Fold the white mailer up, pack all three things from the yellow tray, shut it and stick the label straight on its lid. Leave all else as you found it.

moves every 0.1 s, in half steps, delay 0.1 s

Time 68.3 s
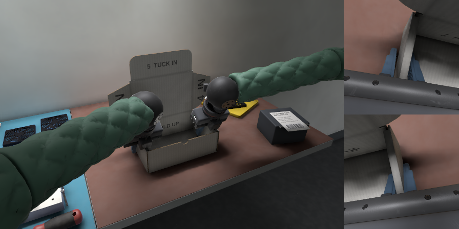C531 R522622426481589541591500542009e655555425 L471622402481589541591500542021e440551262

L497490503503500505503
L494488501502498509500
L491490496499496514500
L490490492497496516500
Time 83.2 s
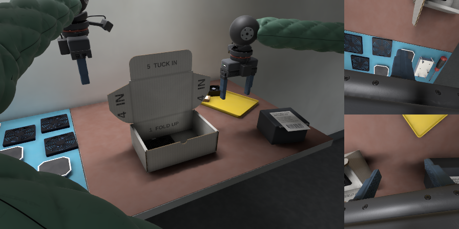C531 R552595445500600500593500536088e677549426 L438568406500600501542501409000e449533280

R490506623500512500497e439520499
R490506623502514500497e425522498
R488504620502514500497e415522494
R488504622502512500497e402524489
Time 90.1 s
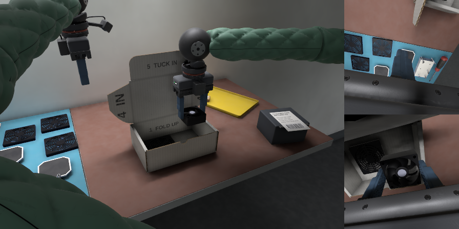C531 R511601415500600500591500542065e639549419 L438568406500600501542500409000e450532281

R501582504e483554504
R504542501e484534501
R505520497e486524499
R503516497e488520497
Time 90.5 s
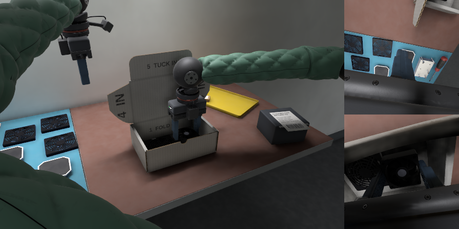C531 R509619415499600500591500542065e637558420 L438568407500600501542500409000e449532280

R502508498
R502502500500500500510
R502498500500500500509
hold
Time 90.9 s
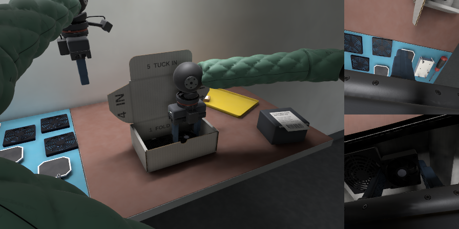C531 R509621415499600501591500542065e636559420 L438568406500600501542500409000e450532280

hold
hold
hold
R502440498
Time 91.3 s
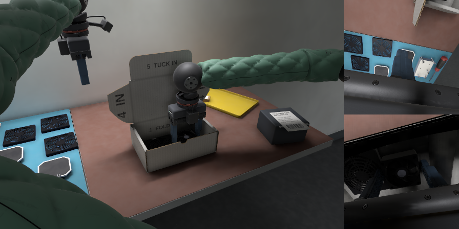C531 R509622415500600501591500542074e636559420 L438568406500600501542500409000e450532281

R506386501
R521372507e506448493
R544392514500500500497e525454499
R579432532e558480515
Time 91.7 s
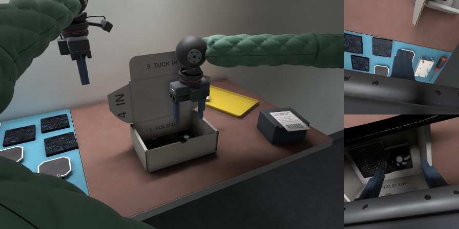C531 R512600416499600501591500542074e638550419 L438568406500600501542500409000e449532280

R609476544e591504526
R622496551498500500497e605514527
R620498549498500500496e604514521
R620498551e603516516
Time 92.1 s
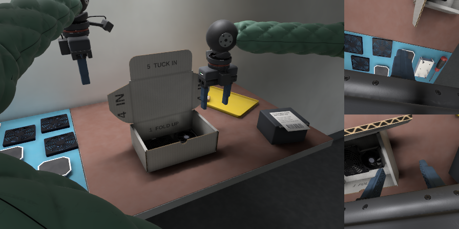C531 R535595426499600501591501542067e659547424 L438568407500600501542500409000e450532281

R609496554500502500500e588516511
R565496580500516500500e544516505
R510498605500532498500e479512502
R474500619500538498500e441512499
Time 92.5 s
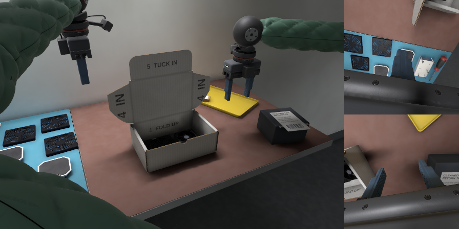C531 R553595441499600501594501534067e680548426 L438568406500600501542501409000e449532280

R455500621500538500500e415514498
R449500620500540500500e399514492
R448504616502540500500e388518488
R447514611502538500500e373526483
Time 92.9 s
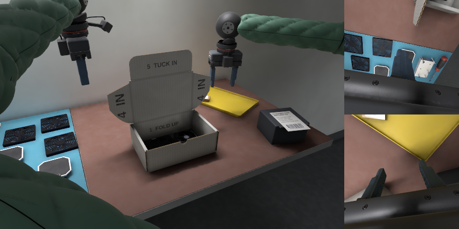C531 R544595469500600500600500504067e666549425 L438568407500600501542500409000e449532280

R446528605502536500500e360538476
R452560590504532501500e366554475
R468584563504522501500e394564479
R485560533502512500500
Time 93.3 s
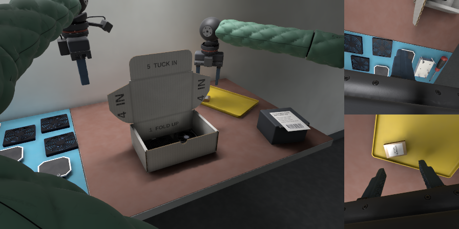C531 R533606490500600500598500480067e643555421 L438568406501600501542500409000e449532280

R496520509
hold
hold
R502518498502500500505
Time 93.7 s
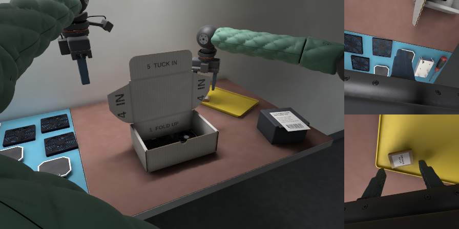C531 R532611493500600500597500476067e638559420 L438568406500600501542501409000e449532280

R504538501
R506542501
R504532499
R503526497
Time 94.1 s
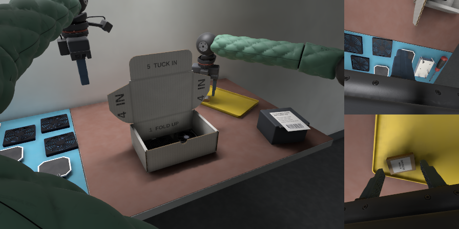C531 R532619493500600501597500476072e638563421 L438568406500600501542500409000e449532280

R503524497
R503516497
hold
hold
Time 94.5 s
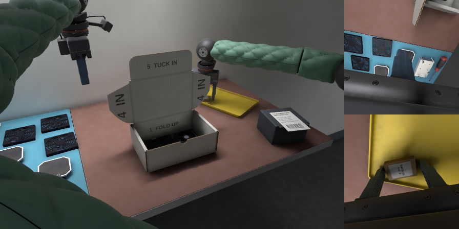C531 R532623493500600501597500476072e639566422 L438568406500600501542500409000e449532280

R502496498500500500497
hold
hold
hold
R505496497500500500497
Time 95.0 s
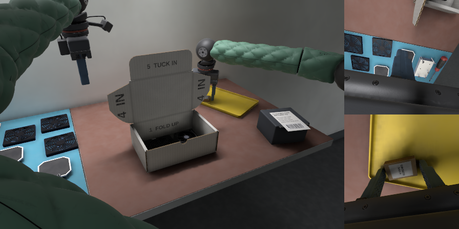C531 R532623493500600501597500476069e639566421 L438568406500600501542500409000e449532280

hold
R502496498500500500497
hold
R502498498500500502497
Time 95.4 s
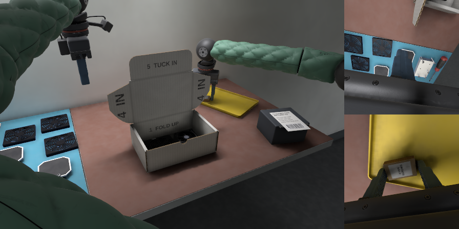C531 R532623493500600501597500476063e639566421 L438568406500600501542500409000e449532280

hold
R504498499500500500497
R503496497
R503496497500500500497
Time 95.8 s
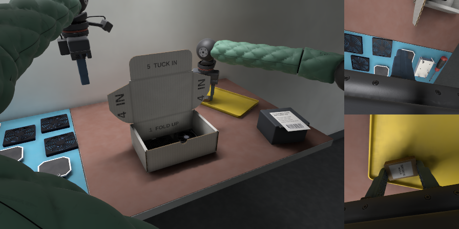C531 R532623493500600501597500476057e639566422 L438568406500600501542500409000e449532280

hold
R502494498
R502478498e468496487
R502460498
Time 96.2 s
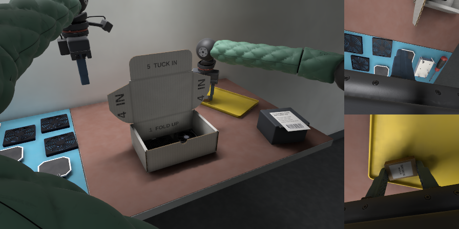C531 R532623493500600500597500476056e639566422 L438568406500600501542500409000e449532280

R503450497
R505452497
R504470499
hold
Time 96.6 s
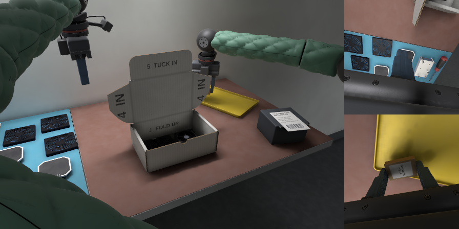C531 R532613493500600501597500476056e638561421 L438568406500600501542500409000e449532280

hold
hold
R505444495500490500500
R510396484500480500500
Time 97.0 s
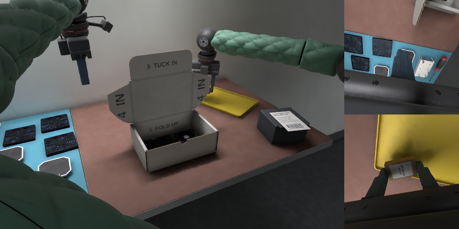C531 R532612493500600500597500477056e638560421 L438568406500600501542500409000e449532280

R525406450502474500500e526458502
R543450417500470500500e568472515
R552478401500468500500
R554492391498466500500
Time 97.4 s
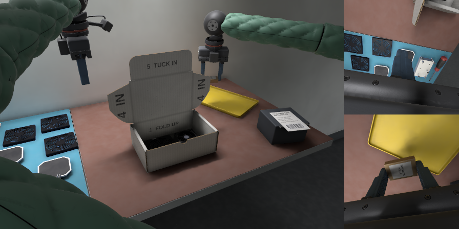C531 R538596480500600501600500498056e650550422 L438568406500600501542501409000e449532280

R554500385498464500500e581508514
R552500382498464500500e570504509
R553498378498466500500e562508507
R546498381498468500500e550510505
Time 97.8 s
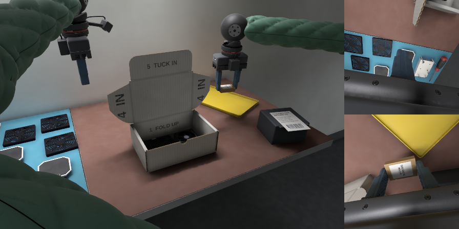C531 R549596455499600502597500525056e671549425 L438568406501600501542500409000e449532280

R516498389498474500500e512508503
R480500395496482499500e471504500
R437502415496490499500e429504497
R403500436e393502491
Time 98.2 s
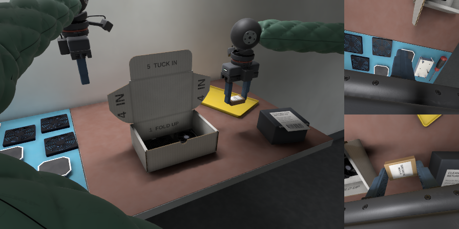C531 R549596432499600501591500541056e677548426 L438568406500600501542500409000e449532280

R387498445
R387496447
R389496447e373510474
R392496450e380504468
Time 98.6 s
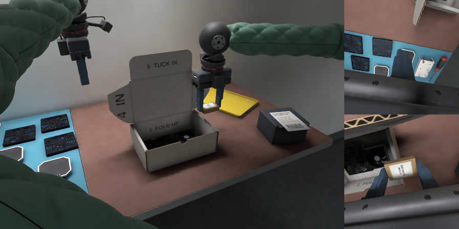C531 R524596420500600500591500542056e654547423 L438568406501600501542500409000e449532280

R391496448e376506461
R393500448e381512456
R400520454e385528457
R410546460e398540459
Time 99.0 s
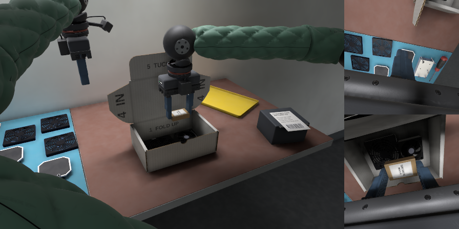C531 R500597409500600500591500542056e630546415 L438568406500600501542500409000e449532280

R449580481e435554478
R484602499e470564496
R503580505e485558503
R506540501
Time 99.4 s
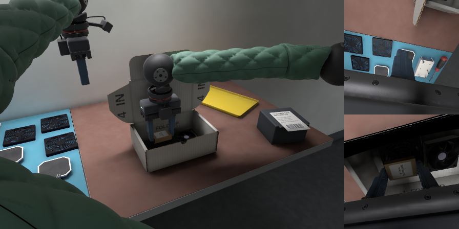C531 R489615406500600500591500542056e617555410 L438568407500600501542500409000e450532281

R502520498
R501518496
R502510498
R504502501500500500509
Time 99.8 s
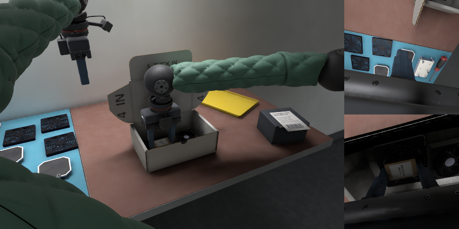C531 R489621406500600500591500542056e617559411 L438568406500600501542501409000e449532280

hold
hold
hold
hold
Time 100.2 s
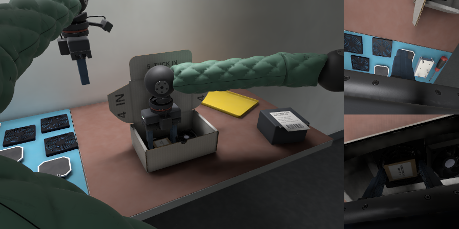C531 R490621406500600500591500542065e617560411 L438568406500600501542500409000e449532281

hold
R502458498
R502422498e488470487
R502410498
R506412499
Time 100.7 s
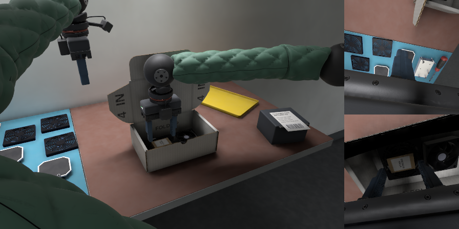C531 R490611406500600500591500542065e617555411 L438568406500600501542500409000e449532280

R519418506502494502500
R536424512503486507475e527476510
R555438520505470513500e562482526
R567448523508452520500
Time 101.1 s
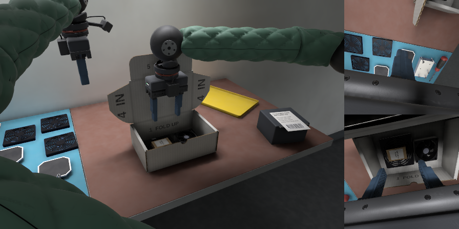C531 R495594408496600502587503549056e622547411 L438568406501600501542500409000e450532281

R572454526507446522500
R570456525507446524500 L508494502
R570456525507444524500e597524533 L535480516
R572456526507444522500 L567464531
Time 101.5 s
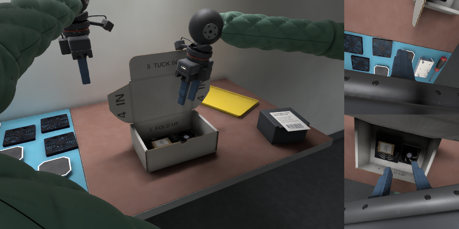C531 R510584414477597503559512580040e645547420 L439567407501600501542500409000e450532281

R575456524507446522500 L584454539e528480559
R572458526507446522500 L585456541e532478562
R567454529509444524500 L587466541e532484562
R558456535509444523500 L588480540e532488560
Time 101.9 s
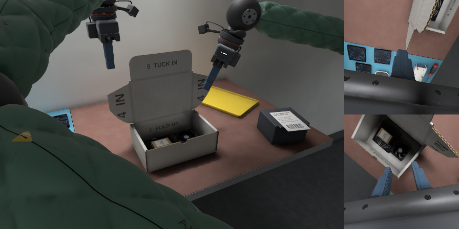C531 R526575420461592495518513598040e668552426 L457559416500600501542500409000e455527289

R528454549507446522500 L588492540e532494560
R499456561507446522500 L588496540e532496562
R477462567509446523500 L590498540e533498564
R464474562508452520500 L592496538e537496565
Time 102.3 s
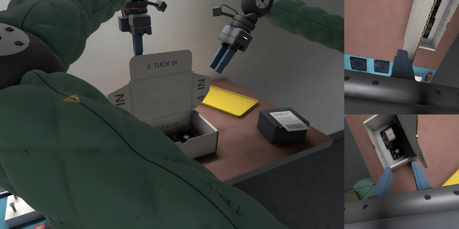C531 R530565431450585482475506597040e676560428 L476558425500600501542500409000e460523298

R454504535505472513500 L596496539e541498566
R452532506 L588494536e541498564
R469526493502498500500 L557494521
R493504496500500500500
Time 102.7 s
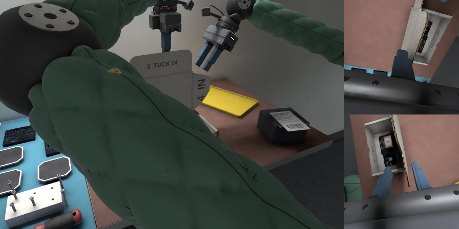C531 R520569438448582475458501591040e666565427 L495558433500600500542500409000e468520309

R501496496 L502496498
hold
hold
L504498499
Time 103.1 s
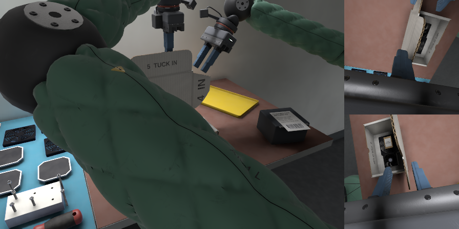C531 R519569438448582475458501591040e665565427 L495558433500600501542500409000e469520310

R502498500
hold
hold
R490518492 L502496498
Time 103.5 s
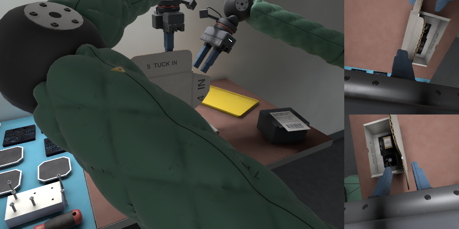C531 R519569438448582475458501591040e665566427 L495558434500600501542500409000e469520310

R476542487
R468554485
R474544486
R486524491
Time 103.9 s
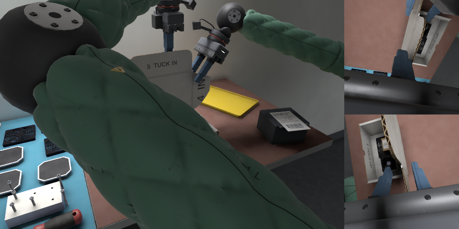C531 R513578435448582475458501591040e661570427 L495558434501600501542500409000e469520310

R499506496
hold
R502496498500500500460 L502496498
hold
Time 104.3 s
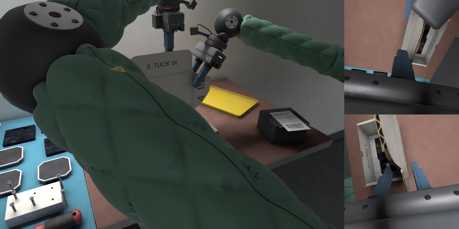C531 R512580435448581475458501591040e660572427 L495557433500600501542500409000e469520310

R502496498
hold
hold
hold
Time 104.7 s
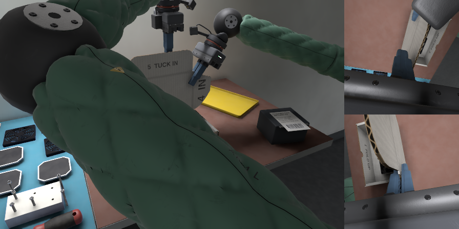C531 R512580435448582475458501591002e660572427 L495558434500600501542500409000e469520310

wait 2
R502498498
R502502498e492506498
R502508498 L505496497
L509492486
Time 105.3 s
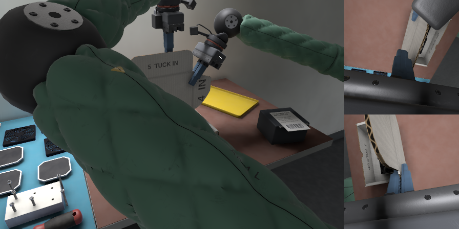C531 R512580435448581475458500591002e660571427 L495558433500600501542500409000e469520310

L514490472
L517492467
L517496467e492502490
L520502463e490502488
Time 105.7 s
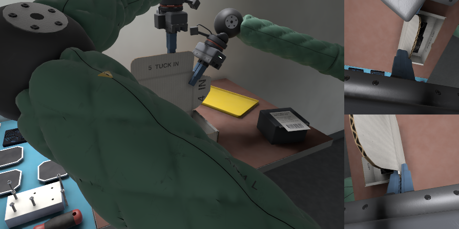C531 R512580434448582476458500591002e661571427 L498557428500600501542501409000e467520306

L521508462e488508487
L521516462e488516491
L518524465e487518493
L515534470e488520497
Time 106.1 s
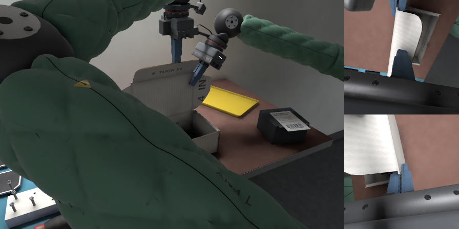C531 R512580434448582475457499590002e661571427 L501560420500600502542501409000e463520300

L511540476e489522502
L508544483e490526506
L506542493e495526513
L502538500e498524518
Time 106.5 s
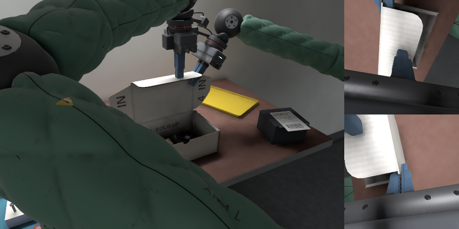C531 R512580434448582475457500590002e660571427 L503569417500600501542501409000e460523297

L499534504e500522520
L499532506e500522520
L498528508e502520521
L498524510
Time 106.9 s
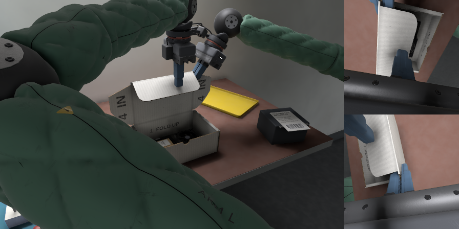C531 R512580434448582475457500590002e660571427 L502575418500600501542501409000e459526298

L498520510
L499512506
hold
hold
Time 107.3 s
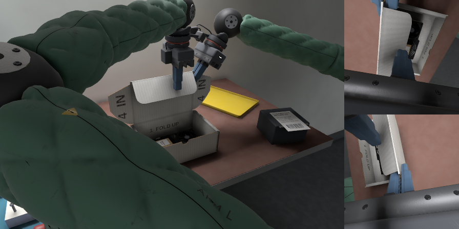C531 R512580435448582475458500591002e660571427 L502578419500600501542501409000e459528299

L505456485
L504412474e508474492
L476398478503500497500e503474484
L444418486504500491500e494496482
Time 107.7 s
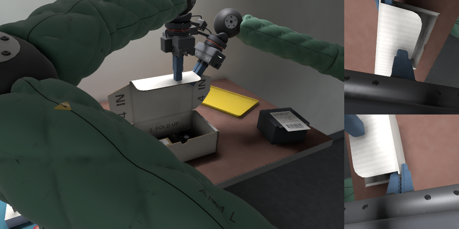C531 R512580435447581475458500591002e660571427 L501567416501600501542501409000e459524297

L416458484508500483500e474526470
L394490477511500478540e460548457
R500502498 L387504471512500474500e459556454
R502498498500500500538 L389502472512500474500e464556459
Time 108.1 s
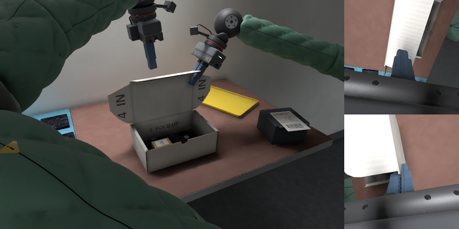C531 R512580435448582475458501591002e660571427 L481559412515599507542500409004e454527287

R504496499 L397500474511500476500e472548469
R508498500 L400502472511500476500e475548472
R523502507503500497500 L398508472511500476500e478552477
R538508514503500495500 L405520477511500476500e483552486
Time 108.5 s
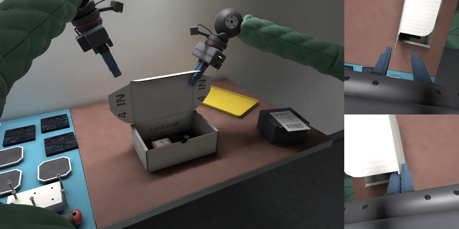C531 R513580435448582476458500591002e661571427 L457561406534593516542500409040e446538275

R545514518504500493500 L462552496508500481500e488550499
R549520521504500491500 L517584514505500489500e492548510
R545512520504500491500 L550596525503500497500e494546519
R543508518506500493500 L553592522e496540520
